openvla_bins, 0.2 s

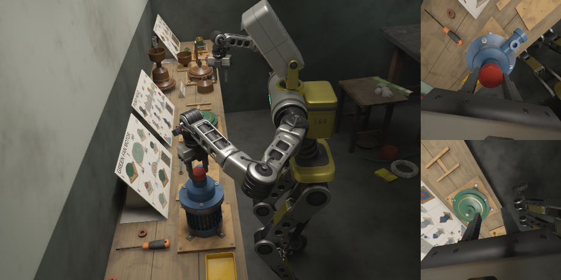R 54 -308 1802, 8 82 57, 96 9 -26, 44. L -41 109 1223, 8 82 57, 83 -37 41, 47. Base. Camera 1064, -8 -82 -57

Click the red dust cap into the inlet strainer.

128 128 128 128 128 128 101 128 132 131 128 128 128 87 128 128 128
